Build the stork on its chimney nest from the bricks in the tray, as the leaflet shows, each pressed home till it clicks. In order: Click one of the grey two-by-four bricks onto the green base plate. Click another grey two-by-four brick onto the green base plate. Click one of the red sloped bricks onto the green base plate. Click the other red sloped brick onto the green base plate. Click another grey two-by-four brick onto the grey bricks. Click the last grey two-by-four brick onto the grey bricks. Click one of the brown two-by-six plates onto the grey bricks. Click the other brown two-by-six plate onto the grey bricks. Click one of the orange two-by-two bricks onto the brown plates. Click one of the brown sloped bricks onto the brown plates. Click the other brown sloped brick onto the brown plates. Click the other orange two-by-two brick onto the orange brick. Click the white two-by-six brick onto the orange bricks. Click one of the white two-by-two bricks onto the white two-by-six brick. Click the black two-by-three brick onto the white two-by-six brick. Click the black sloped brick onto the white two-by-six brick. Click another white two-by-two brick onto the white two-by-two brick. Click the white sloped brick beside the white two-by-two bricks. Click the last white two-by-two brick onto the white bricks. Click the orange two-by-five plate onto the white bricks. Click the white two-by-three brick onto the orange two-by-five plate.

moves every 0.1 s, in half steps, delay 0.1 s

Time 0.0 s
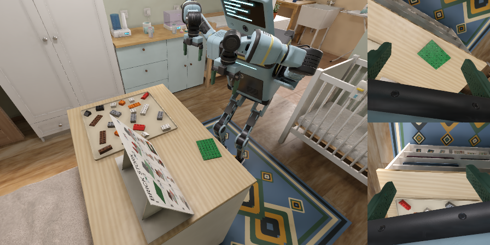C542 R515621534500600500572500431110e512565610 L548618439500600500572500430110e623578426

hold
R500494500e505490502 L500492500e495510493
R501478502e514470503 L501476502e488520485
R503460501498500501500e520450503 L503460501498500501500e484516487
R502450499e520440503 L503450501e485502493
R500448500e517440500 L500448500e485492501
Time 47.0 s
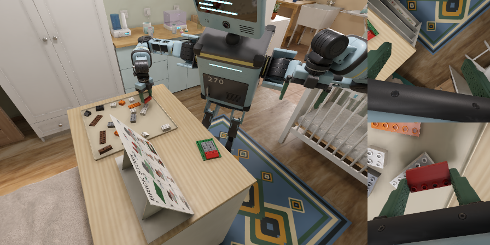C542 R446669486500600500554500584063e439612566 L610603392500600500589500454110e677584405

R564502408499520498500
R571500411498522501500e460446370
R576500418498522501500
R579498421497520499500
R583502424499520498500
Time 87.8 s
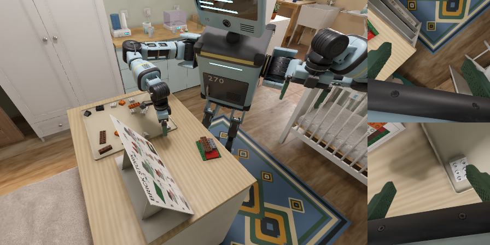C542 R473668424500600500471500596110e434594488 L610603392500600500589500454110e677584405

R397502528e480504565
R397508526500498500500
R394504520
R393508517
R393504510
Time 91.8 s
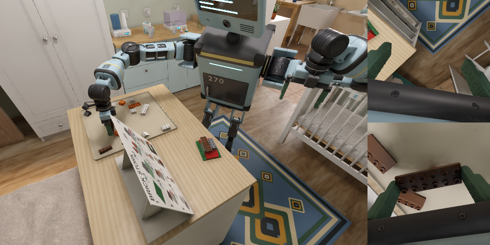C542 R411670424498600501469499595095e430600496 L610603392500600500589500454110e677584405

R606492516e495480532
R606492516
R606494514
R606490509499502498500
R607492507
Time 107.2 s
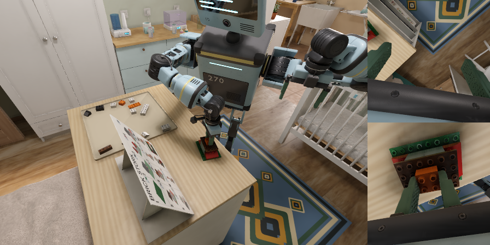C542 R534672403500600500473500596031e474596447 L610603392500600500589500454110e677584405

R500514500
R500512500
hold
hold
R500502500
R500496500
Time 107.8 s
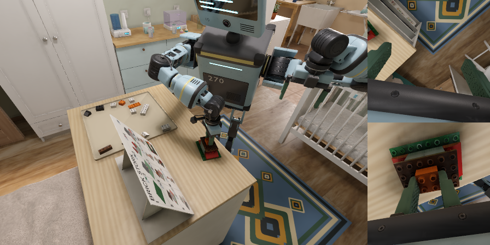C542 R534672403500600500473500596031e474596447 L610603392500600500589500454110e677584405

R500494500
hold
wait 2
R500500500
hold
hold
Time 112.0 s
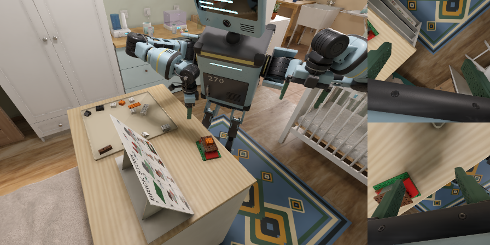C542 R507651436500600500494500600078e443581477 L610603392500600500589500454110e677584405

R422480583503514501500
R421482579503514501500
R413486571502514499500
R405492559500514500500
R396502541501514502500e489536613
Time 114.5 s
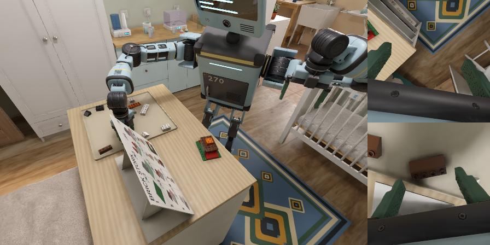C542 R430674414499600500542500591078e433599489 L610603392500600500589500454110e677584405

R497538499
R499538498
R500532500
R500522500
hold
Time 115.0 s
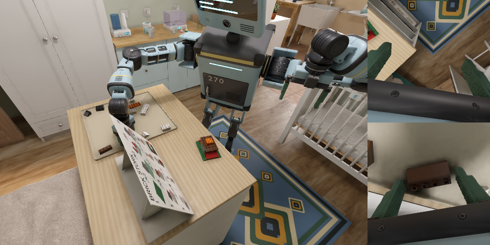C542 R430683414499600500542500591078e433604488 L610603392500600500589500454110e677584405

hold
hold
R500500500500500500460
R500500500500500500460
R500500500500500500460
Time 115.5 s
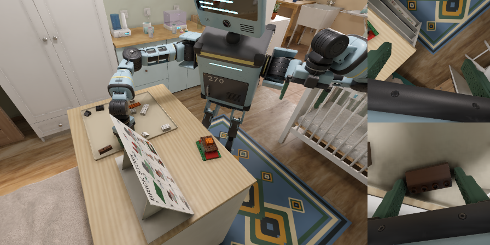C542 R430684414499600500542500591069e433604488 L610603392500600500589500454110e677584405

R500500500500500500490
R500500500500500500490
R500500500500500500490
R500484500
R500454500e498474507
R509436514500490500500e493462522
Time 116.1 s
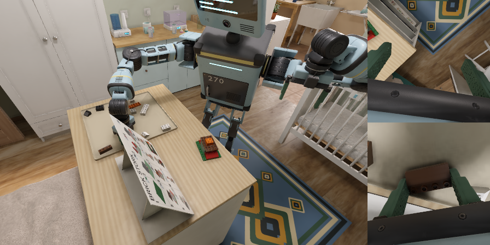C542 R430682414499600500542500591063e433604488 L610603392500600500589500454110e677584405

R527436539500470500500
R545452564502458499500
R557472579500454500500
R565490587500454500500e483492579
R565494589502456499500e488494575
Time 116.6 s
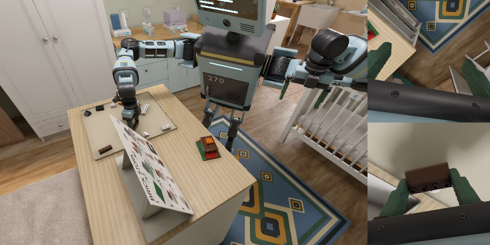C542 R440669429499600499512501599063e429597502 L610603392500600500589500454110e677583405

R565494589502456499500e492502569
R568494590501454497500e496502568
R573496586504454499500
R581492574502454499500
R591494556502454499500
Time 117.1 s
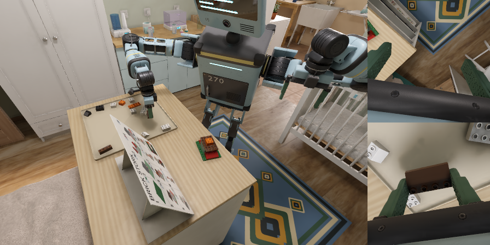C542 R458667453499600500470500595063e427596521 L610603392500600500589500454110e677584405

R601490530502454499500
R607490501502454499500e502478426
R603492474499456498500e514472394
R598492453499456498500
R591492436499454498500
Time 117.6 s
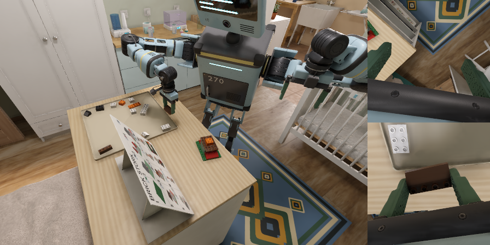C542 R485665455499600500433500575063e428593509 L610603392500600500589500455110e677584405

R583494426502454499500
R576492418500456500500e555486383
R570492414499456498500e556488400
R568494413499454498500e558496410
R566494413499456498500e561504417
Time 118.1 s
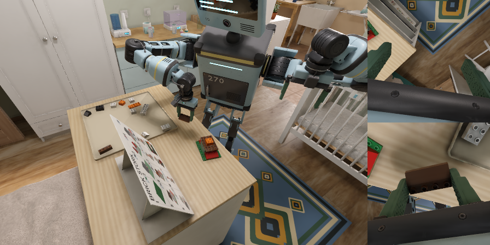C542 R507663435499600501408499540063e441589476 L610603392500600500589500454110e677583405

R565494412497456499500e569506421
R564494410498456501500e570504429
R564494410500456500500
R563492412499456498500
R563496412497456499500
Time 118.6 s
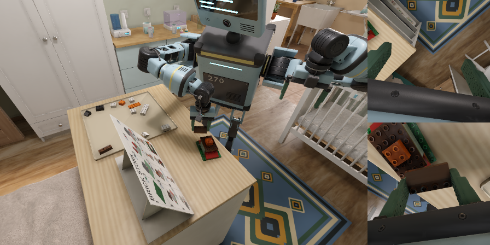C542 R525661411499600501400499499063e461590455 L610603392500600500589500454110e677583405

R555502424498462501500e575512455
R539514445498474501500
R522518466498486501500
R507516485
R499510496
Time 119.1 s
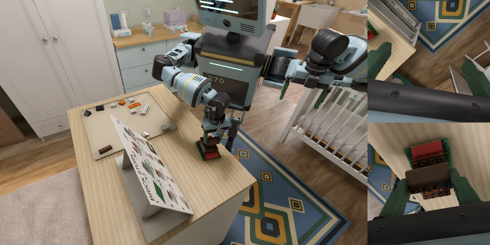C542 R537664396499600500404499473063e478595445 L610603392500600500589500454110e677584405

R498506501
hold
hold
hold
R499504498
R497512497
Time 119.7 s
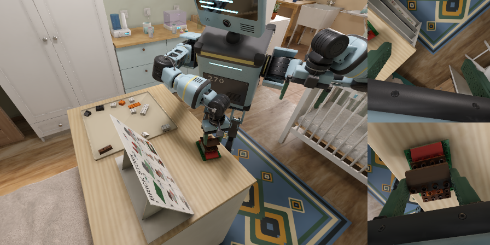C542 R537665396499600500404499474063e478596445 L610603392500600500589500454110e677584405

R499524498
R500530500
R501526502
R499516503
R499510503
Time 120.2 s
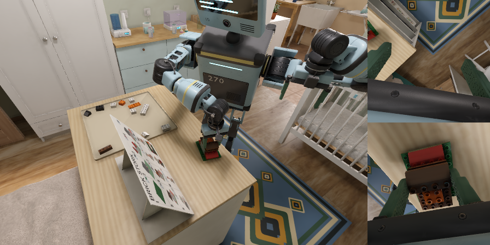C542 R537671395499600500404499474063e479600444 L610603392500600500589500454110e677584405

R498510501
R500514500
R500522500
R500528500
R500534500e502510499
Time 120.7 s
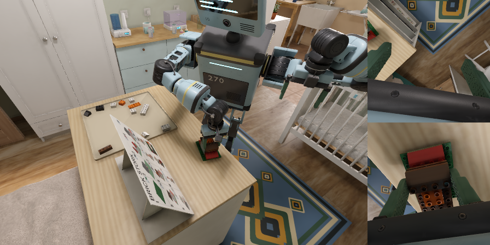C542 R536672396499600499404499474063e478601444 L610603392500600500589500454110e677583405

R500530500
R500528500
R500518500
R500506500
R500504500
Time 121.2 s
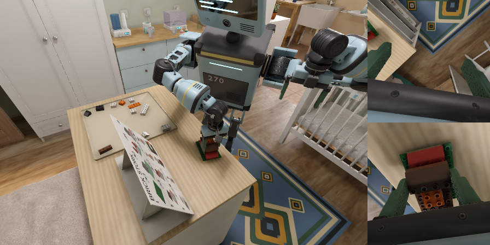C542 R536673396499600499404499474063e479600444 L610604392500600500589500454110e677584405

hold
hold
hold
R500500500500500500500
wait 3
R500500500500500500515
hold
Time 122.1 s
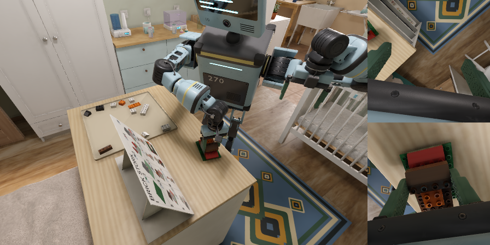C542 R536673396499600499404499474063e478600444 L610603392500600500589500454110e677584405

hold
hold
R500498500
R500476500502504499500
R498450501502510499500
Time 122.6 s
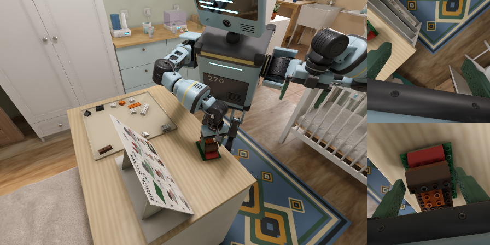C542 R536672396499600500403499474078e478600444 L610603392500600500589500454110e677584405

R471444515500528500500
R439456536500548500500e437462536
R415476547500558500500e420470549
R404492553500560500500e417482557
R403502555502560499500e416490566
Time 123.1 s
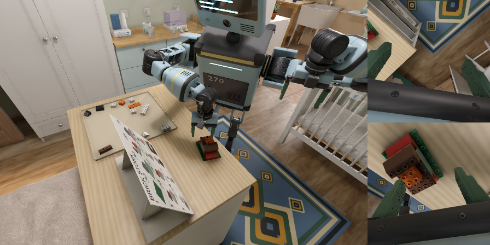C542 R522661403499600500401499511078e467592451 L610603392500600500589500454110e677584405

R403502555502560499500e418492573
R401504556500562500500e424494577
R398506553500560500500e433498578
R396504547503560501500e440500580
R395504544503560501500e447500582
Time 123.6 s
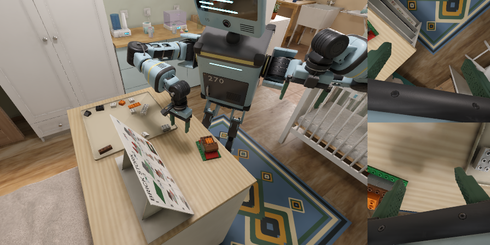C542 R495662417500600499423501563078e445590471 L610603392500600500589500454110e677584405

R394506537500560500500e454504581
R394506531500560500500e462506576
R391508528503560501500e470506569
R389506522501558502500
R389510518500558500500
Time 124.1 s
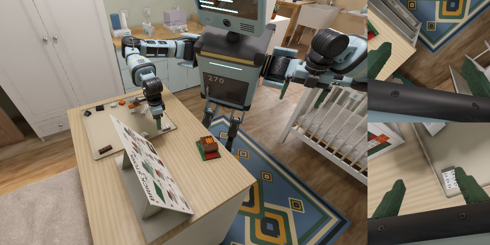C542 R466663426500600500470500595078e433591492 L610603392500600500589500454110e677583405

R390508514500560500500
R388508510500560500500
R388508508501560502500e494504524
R388510503501560502500e497504510
R389508499500560500500e499506498
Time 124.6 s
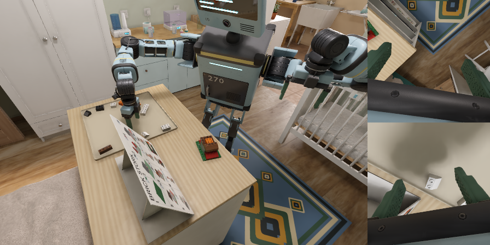C542 R435666428499600500525500597078e429595503 L610603392500600500589500454110e677584405

R388508497500560500500
R388510497501560502500
R389512495501560502500
R392510491501558502500
R405510493501550502500
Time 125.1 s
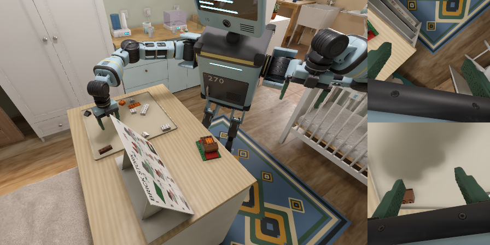C542 R405668426500600501574500567078e430598499 L610603392500600500589500454110e677584405

R423508495499542503500
R453504494498526501500
R483502496
R499502498501500502500
hold
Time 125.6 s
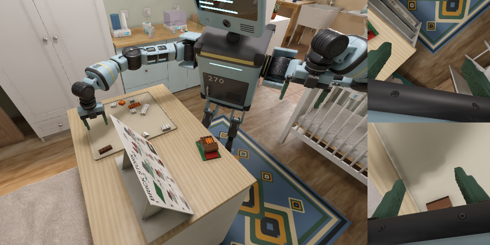C542 R391670425500600500589500546078e433603489 L610603392500600500589500454110e677584405

hold
B498497508
B494491525
B490485543
B488481553
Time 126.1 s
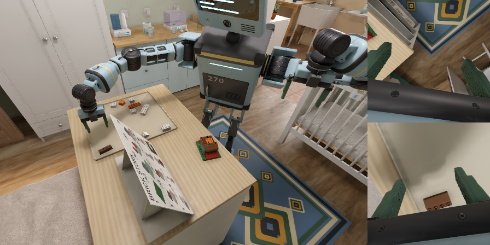C542 R394670418499600501586501550078e433603486 L614604396500600500591500459110e679584410

B488481554
B489483547
B492488533
hold
hold
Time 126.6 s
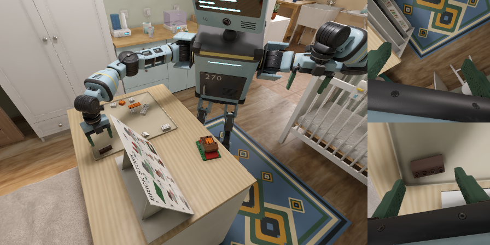C542 R405670399499600501577501564078e432603471 L625603413500600500597500474110e688584439

hold
hold
hold
hold
hold
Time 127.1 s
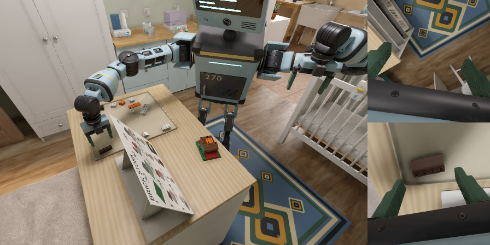C542 R404670400499600501577501564078e432603471 L625603413500600500597500474110e689584439

hold
R499516498
R499532498
R501538497
R500536496
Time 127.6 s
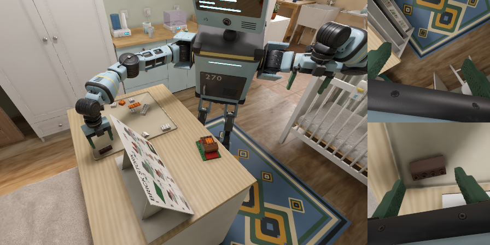C542 R404674399499600501577500564078e433605470 L625603413500600500597500474110e689584440

R499538498
R500538500
R500532500
R500522500
hold
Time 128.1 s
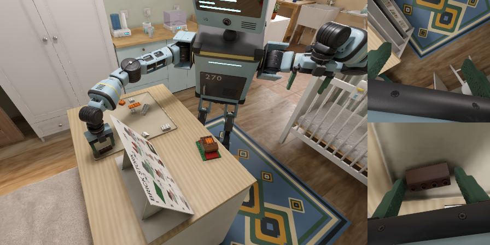C542 R405684399499600501577500564078e435610468 L625603413500600500597500474110e689584440

R500502500
hold
hold
R500500500500500500460
R500500500500500500460
R498500501500500500460
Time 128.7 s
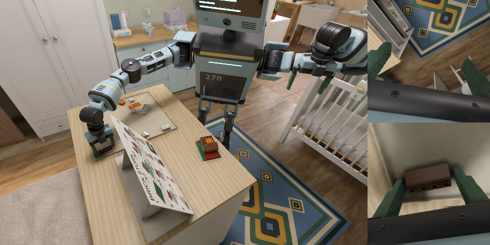C542 R405684399499600500577500564068e435611468 L625603413500600500597500474110e689584440

R500500500500500500460
R500500500500500500490
R500500500500500500490
R500484500500500500490
R500458500
R510438509500502500500
